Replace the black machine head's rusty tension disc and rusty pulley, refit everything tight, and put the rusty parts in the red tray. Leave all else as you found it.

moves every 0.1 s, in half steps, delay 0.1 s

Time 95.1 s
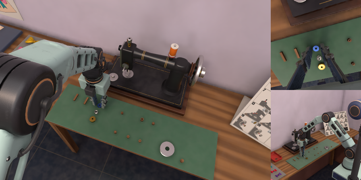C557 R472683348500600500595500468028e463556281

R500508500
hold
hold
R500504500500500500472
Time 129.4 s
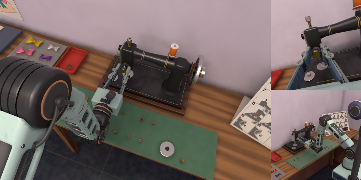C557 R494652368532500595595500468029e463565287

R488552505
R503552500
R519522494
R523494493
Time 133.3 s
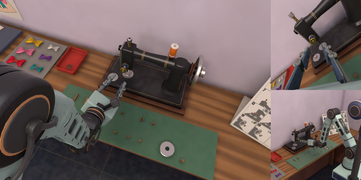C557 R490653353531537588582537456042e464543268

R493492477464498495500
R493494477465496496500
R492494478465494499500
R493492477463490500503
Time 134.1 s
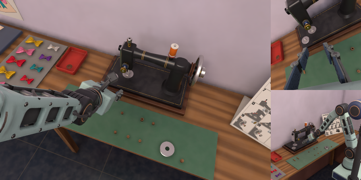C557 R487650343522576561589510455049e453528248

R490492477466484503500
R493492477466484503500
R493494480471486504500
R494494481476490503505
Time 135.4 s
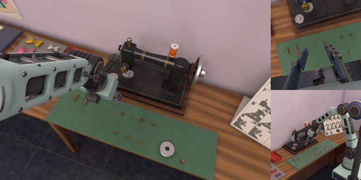C557 R485648336511594532595500468057e456528247

B507484500
B510479500
B512475501
R501500502 B513472501
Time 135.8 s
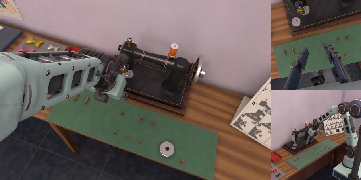C557 R493647337511594532595500468051e465528248

B514469500
B516467500
B517465501
B516464501
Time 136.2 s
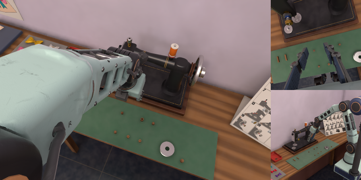C557 R509647339511594532595500468051e481528250

B516464500
B516465500
B516467500
B515469501
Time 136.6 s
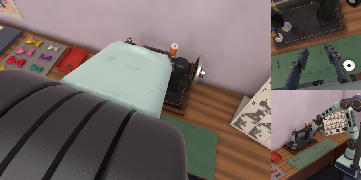C557 R526647341510594532595500469051e498528252

B513472501
B511476500
B509480500
B507484500
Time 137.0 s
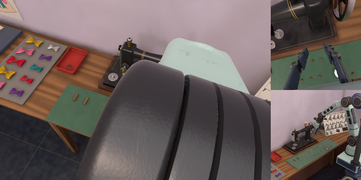C557 R539648342510594532595500469051e510528254

B505490500
B503495500
hold
hold
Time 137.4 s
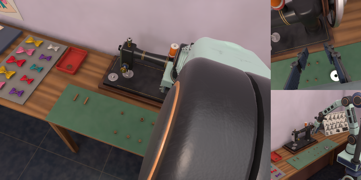C557 R543648343510594532595500469051e514528254

hold
hold
hold
R507498499500502503500
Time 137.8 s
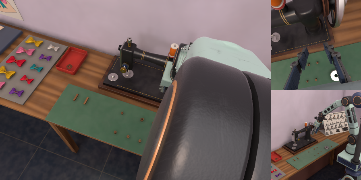C557 R543647343510594532595500469051e513528254

R517498496499506508500
R530498489498510515500
R542496487497512521500
R553492485497516527500
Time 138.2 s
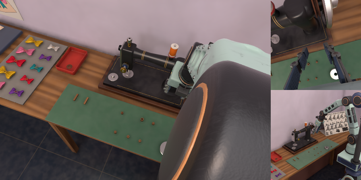C557 R549647341503595530592509462051e519529253

R559492483495520531500
R564492482495520531500
R564494482495520531500
R565494480495520531500
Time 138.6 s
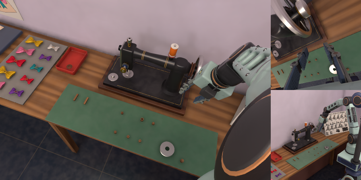C557 R562645337485595528581528448051e531534254

R565494480495520531500
R561494484495520531500
R557492490496522532500
R548494498496522532500
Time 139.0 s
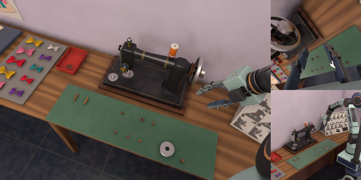C557 R576643333467590529562544435051e545542255

R536498508497520530500
R524500521495520531500
R516500531495522531500
R512500535495522531500
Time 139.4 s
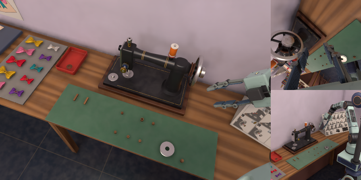C557 R582643337451581532539553425051e556554259

R509498537495520531500
R509500537497520530500
R510502539498520531500
R509500537496522532500
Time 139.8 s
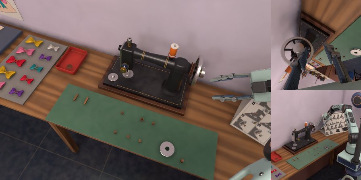C557 R584643345439569538514557419051e564567263

R509500537495522531500
R507498539497522530500
R509500537498520531500
R509500535498518528500
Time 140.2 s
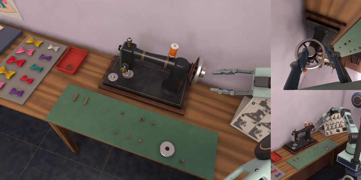C557 R586643353431555546488554417051e569581266

R509500529497516524500
R504498520499512517500
R503500513499508511500
hold
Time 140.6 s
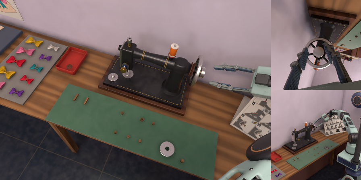C557 R587643358428546552473550418051e572590268

hold
hold
R494500502
R487502503
